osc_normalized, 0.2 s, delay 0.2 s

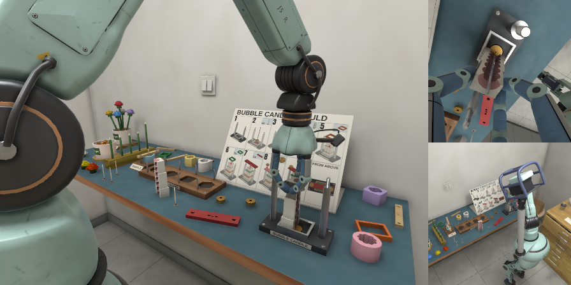R 369 -238 930, 2 1 -100, -97 22 -2, 23, tips 0 -43 146, 6 4 145, -7 4 145. Base. Camera -156 -291 1174, 87 41 -26, 42 -91 -2

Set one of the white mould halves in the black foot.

[0.000, 0.000, 0.000, 0.000, 0.000, 0.000, 0.43, 0.000, 0.007, -0.001, 0.013, 0.007, -0.002, -0.012, 0.007, -0.002, 0.000, 0.000, 0.000]
